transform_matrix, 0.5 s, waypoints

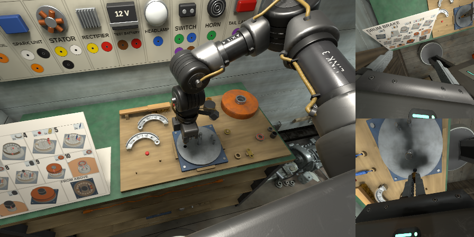R 443 -158 99, 0 0 -100, -100 9 0, 6. L 372 342 496, 16 -15 -97, -55 -84 4, 110. Base. Head -18 50. Camera 123 -24 630, 61 -20 -77, -31 -95 0
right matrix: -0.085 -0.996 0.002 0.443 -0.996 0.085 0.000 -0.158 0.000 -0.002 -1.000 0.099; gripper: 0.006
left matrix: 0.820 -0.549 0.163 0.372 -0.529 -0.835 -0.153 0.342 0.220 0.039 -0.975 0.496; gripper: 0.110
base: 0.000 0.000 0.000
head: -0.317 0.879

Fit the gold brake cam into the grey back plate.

right matrix: -0.094 -0.996 0.001 0.442 -0.996 0.094 0.000 -0.158 0.000 -0.001 -1.000 0.080; gripper: 0.000
left matrix: 0.820 -0.549 0.163 0.372 -0.528 -0.835 -0.153 0.342 0.220 0.039 -0.975 0.496
